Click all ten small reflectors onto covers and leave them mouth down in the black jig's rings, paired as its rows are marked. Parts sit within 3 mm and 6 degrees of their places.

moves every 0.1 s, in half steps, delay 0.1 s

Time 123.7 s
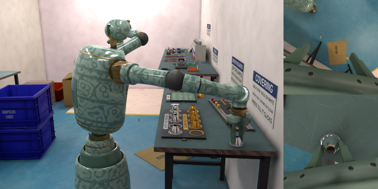C515 R610632544501600500586499551042e540562548 L458573798501600500467500594110e504529742

hold
R499516499
R499496499
R499472499
R496448502
R482432513500498500500
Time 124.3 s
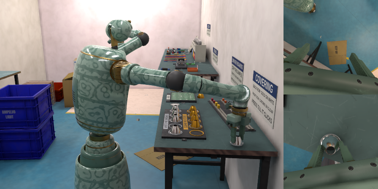C515 R610629544500600500586500551042e538559546 L459572798500600500467500594110e503529742

R467430527
R444446543500496500500
R426466557501496501500
R418482563501496501500
R418494566501496501500
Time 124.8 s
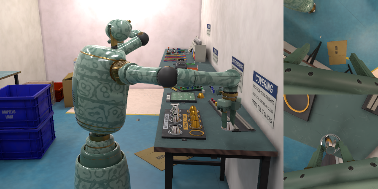C515 R597615554501600499584499554042e525556534 L459572798501600500467500594110e503529742

R416498567501496501500
R416500567
R416500564501496501500
R415500566
R415500566503496503500
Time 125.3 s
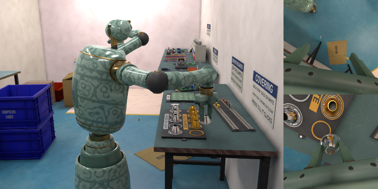C515 R574614572501600499582499557042e515559528 L459573798501600500467500594110e503529742

R416502564
R415506566501496501500
R419512564501496501500
R430522555501496501500
R445532542500496503500
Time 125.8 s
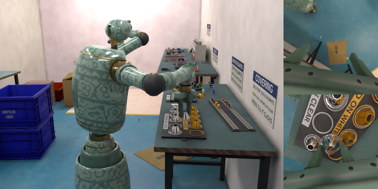C515 R552616589501600500580499559042e515560527 L459573798501600500467500594110e503529742

R466534525500496503500
R484530512501496501500
R493518505
hold
hold
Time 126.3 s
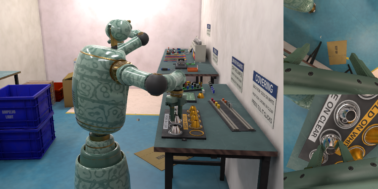C515 R546624594500600500579500562042e516561528 L459573798501600500467500594110e503529742

hold
R499512499
R497526500
R497526500
R500518500
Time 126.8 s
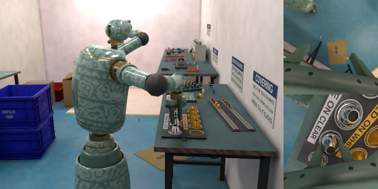C515 R546628594500600500579500562042e517561529 L459573798501600500467500594110e503529742

R500510500
R499504499500500500515
hold
hold
hold
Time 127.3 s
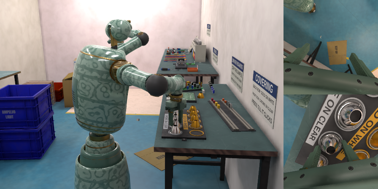C515 R546629594500600500579500562057e517561529 L459573798501600500467500594110e503529742

R499498501
R499488501
R500474500
R500458500
R500446500
R500442500
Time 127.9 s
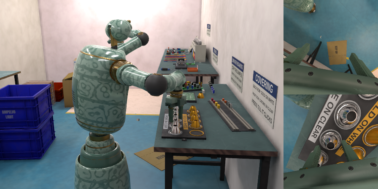C515 R546621594500600500579500562057e516560528 L459573798501600500467500594110e503529742

R500448500
R500460500
R499472499
R500484500
hold
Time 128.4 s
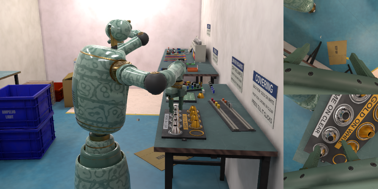C515 R546611594500600500579500562057e516559528 L459573798501600500467500594110e503529742

hold
hold
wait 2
B502502500
B505505500
R499500501 B509508500
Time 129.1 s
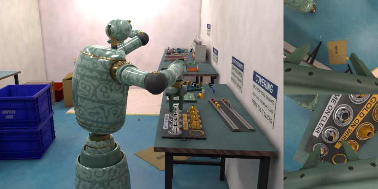C515 R546611595500600500579500562057e517559529 L459572799501600500467500594110e504529744

B513511500
B516514500
B519517500
B522520500
B524521500
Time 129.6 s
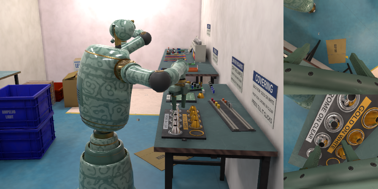C515 R552611606500600500579500562057e523559540 L465572810501600500467500594110e510529755

B525522500
B526523500
B527524499
B527524500
B526524500
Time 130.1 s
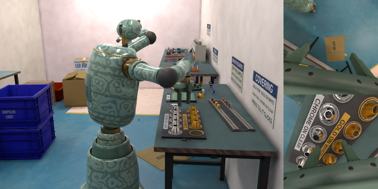C515 R562611623500600500579500562057e532559557 L475573827501600500467500594110e520529771

B525522500
B523520500
B521519500
B519517500
B516514500
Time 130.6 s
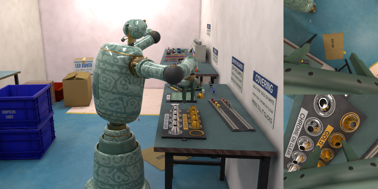C515 R570611637500600500579500562057e540559571 L483573841501600500467500594110e528529786

B512511500
B508507500
B504504500
hold
hold
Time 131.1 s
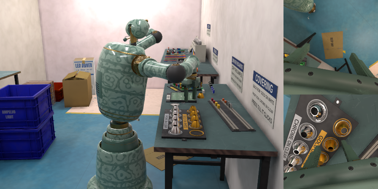C515 R572611642500600500579500562057e542559576 L486573846501600500467500594110e530529790

hold
hold
hold
R505500515500498500500
R513500533500494500500
R521502557500490500500
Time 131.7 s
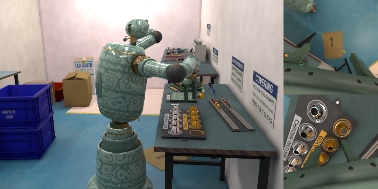C515 R573611644500600500578500563057e547558578 L485572845501600500467500594110e530529790

R529502575500488500500
R533502588500486500500
R537502599501486499500
R538502603501486499500
R538502603501486499500
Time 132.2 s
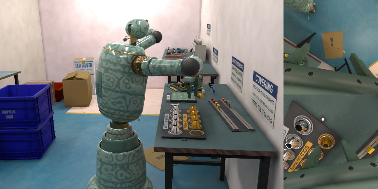C515 R582612667500600499570501572057e569553599 L486573845501600500467500594110e530529790

R538502603501486499500
R540502602501486499500
R540502602501486499500
R540502602501486499500
R540502602501486499500
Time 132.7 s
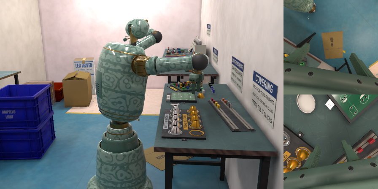C515 R592613695499600499560501580057e581552627 L486573846501600500467500594110e530529790

R540502602501486499500
R540502602501486499500
R540502602501486499500
R540506602501486499500
R539510599501486499500
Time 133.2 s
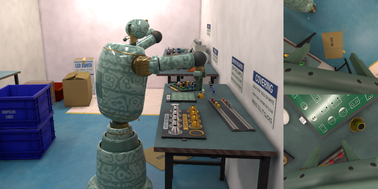C515 R602614723499600499548501587057e582553658 L486573846501600500467500594110e530529790

R533518585501486496500
R527524568501486496500
R520528543501490499500
R511528521501492499500
R505516507
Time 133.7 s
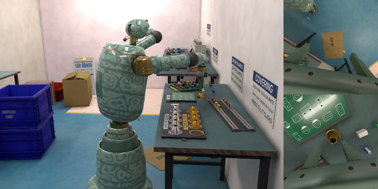C515 R609620741499600499539501592057e577557677 L485573846501600500467500594110e530529790

hold
R501498499
hold
hold
hold
R499512499
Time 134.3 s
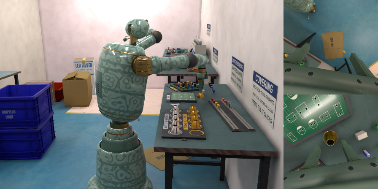C515 R609622742500600500537500593057e576559678 L486573846501600500467500594110e530529790

R499528499
R499538499
R499540499
R499532499
R497522500
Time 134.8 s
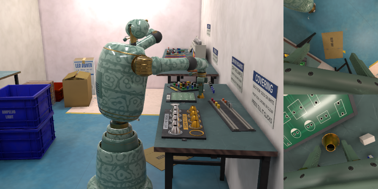C515 R609631742500600500537500593057e576564679 L486573846501600500467500594110e530529790

hold
R499502499
R499500499500500500481
hold
hold
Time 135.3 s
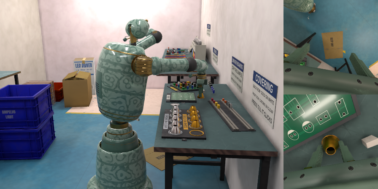C515 R609633742500600500537500593042e576565679 L485573846501600500467500594110e530529790

R500500500
R500498500500500500495
R500482500
R499464499
R499448499
R496442496
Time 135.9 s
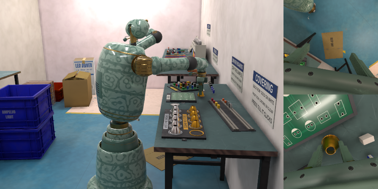C515 R609626742500600500537500593042e576561678 L486573846501600500467500594110e530529790

R477444481500498500500
R453454462500496500500
R436468446501496501500
R427482438500496503500
R422492437
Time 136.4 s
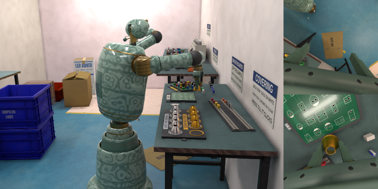C515 R597615731501600501534499594042e582552660 L486573845501600500467500594110e530529790

R422498437499496501500
R419500434499494501500
R419500434
R421500435500496503500e501508443
R421502438500496503500
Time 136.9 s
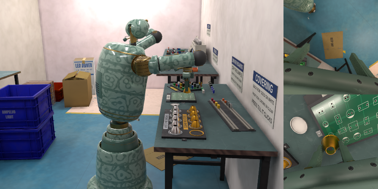C515 R576615714501600501530499595042e583551642 L485573846501600500467500594110e530529790

R421508438499496501500
R425516439499496501500
R437528447499496501500
R453536462499496501500
R471538479500496503500
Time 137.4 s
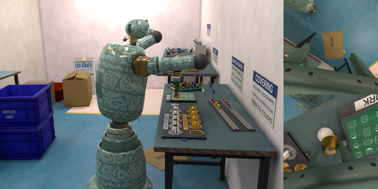C515 R558621699501600500527500596042e583555632 L485573845501600500467500594110e530529790

R485532489500496503500
R494516495
R499504499
hold
hold
R501514501
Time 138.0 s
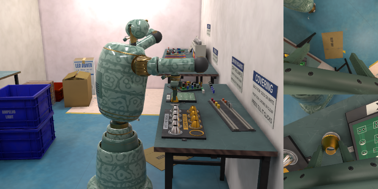C515 R557625698500600500525500597042e583558632 L486573846501600500467500594110e530529790

R504526501
R503524500
R500516500
R499510499
R499506499
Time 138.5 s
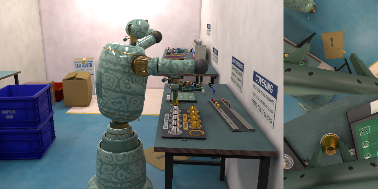C515 R557631698500600500525500597042e583561632 L485573846501600500467500594110e530529790

R499504499
R500504500
R500504500
R499506499
R499510499
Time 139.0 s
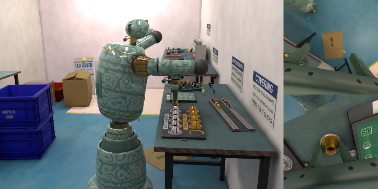C515 R557632698500600500525500597042e583562632 L485573846501600500467500594110e530529790

R499514499
R499520499
R500524500500500500500
R500528500
R500532500
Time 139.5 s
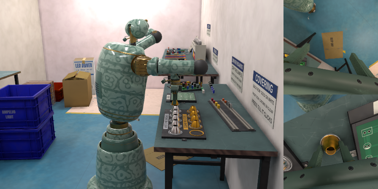C515 R557633698501600500525500597043e583562632 L485573845501600500467500594110e530529790

hold
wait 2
R500530500
R500532500
hold
hold
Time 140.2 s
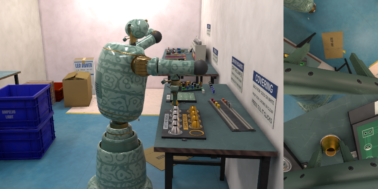C515 R557633698501600500525500597044e583562633 L485573845501600500467500594110e530529790

R500518500
R500504500
R500484500
R500464500
R499448499
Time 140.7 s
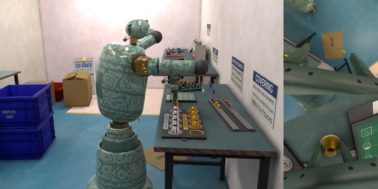C515 R557630698500600500525500597044e583560632 L486573846501600500467500594110e530529790

R500442494500500500490
R512442473500502500500
R522448447499506501500
R531462422499508501500
R533480408499510499500
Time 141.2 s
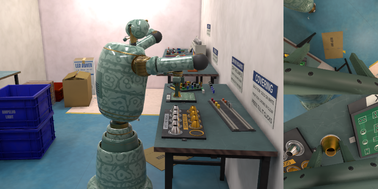C515 R562616688500600501528499596044e578552618 L485572846501600500467500594110e530528790

R533492400499512499500
R530498400497512500500
R528502398499512501500
R526500398499510499500
R523500396499510499500
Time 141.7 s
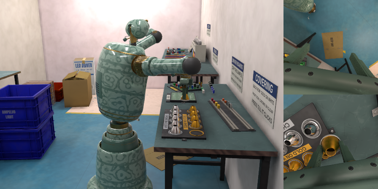C515 R570615660500600501538499592044e559554589 L486573846501600500467500594110e530529790

R520502396497512500500
R517502396497512500500
R513500395497512500500
R510500395497512500500
R507500392497512500500
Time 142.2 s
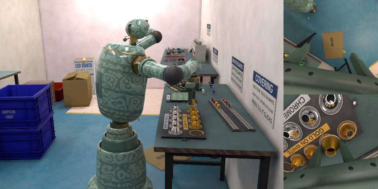C515 R575615632500600501548499588044e534562572 L485572845501600500467500594110e530529790

R504502392497512500500
R500502394497512500500
R497500394497512500500e426520486
R494500391499512499500e430518493
R491500391499512499500e435508497
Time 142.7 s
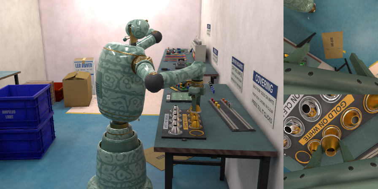C515 R575615603500600501558499582044e512568567 L486573846501600500467500594110e530529790

R487502393497512500500e445488498
R483506392499512501500e449478499
R483510397499512501500e456478500
R482520410497512500500
R483528430497510500500
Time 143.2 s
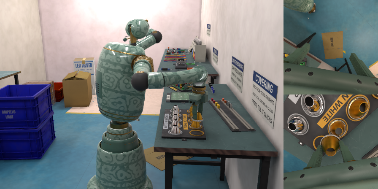C515 R571616578500600501566499576044e500565567 L486573845501600500467500594110e530529790

R488532457497508500500e486488501
R495530479497506500500e497494500
R498516493
R500504497500502500500
R500500500
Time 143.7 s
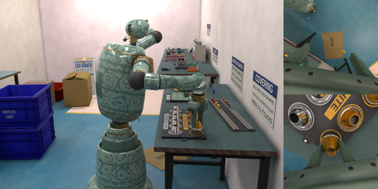C515 R569623570500600500570500572044e497564567 L486573845501600500467500594110e530529790

hold
hold
R499516501
R499532501
R499532501
R499522501
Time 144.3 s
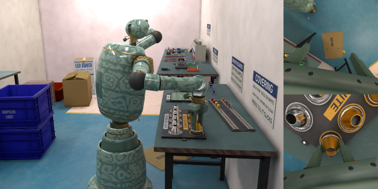C515 R569628570500600500570500571044e497565567 L485573845501600500467500594110e530529790

R500512500
R499504499500500500513
hold
hold
hold
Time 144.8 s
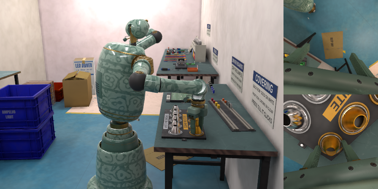C515 R569630570500600500570500571057e498565567 L485573845501600500467500594110e530529790

R500494500
R500466500
R499438501500500500540e494490500
R496426504500500500540
R495424509500500500535
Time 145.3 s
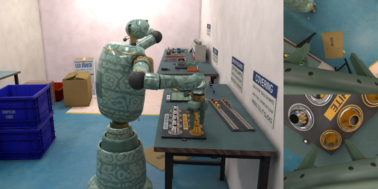C515 R569619571500600500570500571097e496563567 L485573845501600500467500594110e530529790

R487422518
R479422529e485480502
R469426542e479488502
R464436551
R464454551
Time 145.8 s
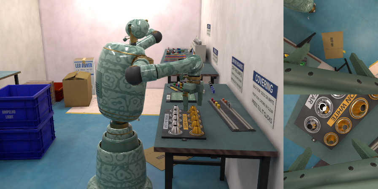C515 R563601578500600500570500572110e493558568 L485572845501600500467500594110e530529790

R467468548
R473478538
R480486525
R488494513
R496498504
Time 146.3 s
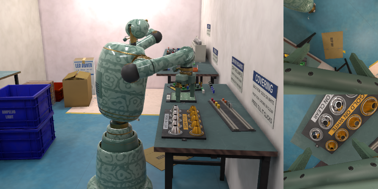C515 R556594588500600499570500572110e489556569 L485573845501600500467500594110e530529790

hold
hold
hold
hold
hold
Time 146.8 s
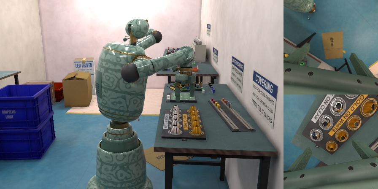C515 R556594588500600500570500572110e489556569 L485573845501600500467500594110e530529790

hold
hold
hold
hold
hold
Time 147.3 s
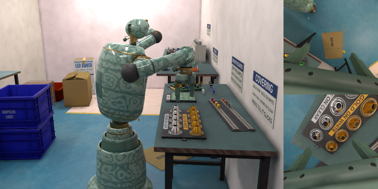C515 R556594588500600500570500572110e489556569 L485573845501600500467500594110e530529790

done
